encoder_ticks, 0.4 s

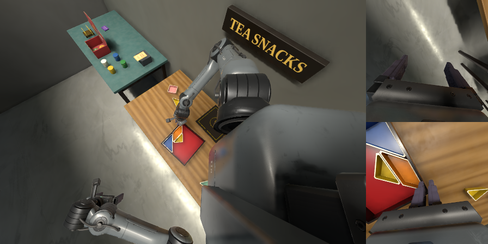R joints -9 71 -48 112 -25 -40 -127, 243 -378 903, 19 -3 -98, 62 -77 15, 12. L joints 15 -5 -15 92 8 -103 101, 514 113 1049, 7 -6 -100, -100 -6 -6, 94. Torso joints 655. Base. Head -83 69. Camera 166 -56 1762, 4 -36 -93, -99 -12 0
1943,2853,1503,3320,1758,1592,606,12,2218,1993,1881,3090,2134,880,3198,94,655,0,0,2048,1100,2831

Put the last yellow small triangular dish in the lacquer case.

1772,2935,1479,3228,2250,1763,698,18,2218,1993,1881,3091,2134,880,3199,94,655,0,0,2048,1100,2831
